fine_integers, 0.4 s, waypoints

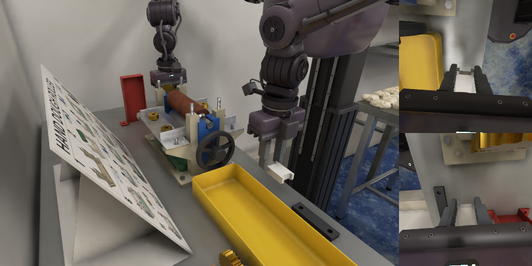R 397 -237 70, -1 1 -100, 100 2 -1, 31. L 334 188 70, -1 0 -100, -100 2 1, 31. Base. Camera 696 526 391, -42 -78 -47, -88 48 -1
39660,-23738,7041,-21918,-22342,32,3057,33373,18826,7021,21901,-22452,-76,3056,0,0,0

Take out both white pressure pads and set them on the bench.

39590,-24001,2593,-22150,-22188,-48,2067,33134,19109,2640,22229,-22199,9,2067,-5,-8,-4
